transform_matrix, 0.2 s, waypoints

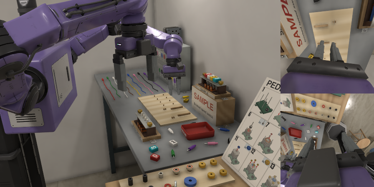R 410 -246 313, 1 0 -100, -76 -65 0, 94. L 553 219 103, 0 -9 -100, -100 -2 0, 24. Base. Camera 441 -968 545, -3 94 -35, 100 1 -6
right matrix: 0.647 -0.762 0.006 0.410 -0.762 -0.647 -0.002 -0.246 0.006 -0.003 -1.000 0.313; gripper: 0.094
left matrix: 0.024 -1.000 0.004 0.553 -0.995 -0.024 -0.095 0.219 0.095 -0.001 -0.996 0.103; gripper: 0.024
base: 0.000 0.000 0.000

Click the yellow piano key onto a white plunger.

left matrix: 0.230 -0.973 0.026 0.567 -0.968 -0.232 -0.100 0.244 0.103 -0.002 -0.995 0.103
